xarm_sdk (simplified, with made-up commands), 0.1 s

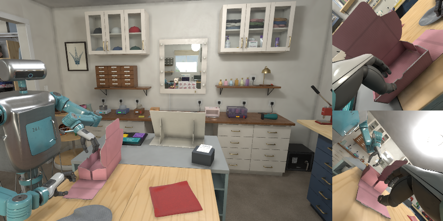R 482 -298 73, 13 69 -71, 13 70 70, 39, tips 15 20 124, 21 74 126, 4 74 125. L 426 3 101, 7 0 -100, -100 4 -7, 30, tips 15 -24 125, 21 -69 125, 4 -69 125. Base. Camera 1005 -979 585, -12 97 -22, 99 12 -1
right.set_servo_cartesian([482.2, -297.9, 73.2, 135.2, 0.1, 169.6])
right.set_gripper_position(345)
right.move_thumb(15.5, 19.9, 124.2)
right.move_index(21.1, 73.8, 125.6)
right.move_middle(4.2, 74.0, 125.4)
left.set_servo_cartesian([426.0, 3.3, 100.7, -175.9, 0.1, -92.5])
left.set_gripper_position(265)
left.move_thumb(15.1, -24.4, 124.7)
left.move_index(21.1, -69.2, 124.9)
left.move_middle(4.2, -69.4, 125.1)
base.move(0.0, 0.0, 0.0)

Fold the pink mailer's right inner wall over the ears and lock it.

right.set_servo_cartesian([482.3, -297.7, 73.1, 135.2, 0.0, 169.6])
right.set_gripper_position(347)
right.move_thumb(15.6, 19.6, 124.2)
right.move_index(21.0, 74.0, 125.6)
right.move_middle(4.2, 74.2, 125.5)
left.set_servo_cartesian([426.0, 3.3, 81.7, -176.0, 0.1, -92.5])
left.set_gripper_position(270)
left.move_thumb(15.2, -24.1, 124.7)
left.move_middle(4.1, -69.4, 125.0)
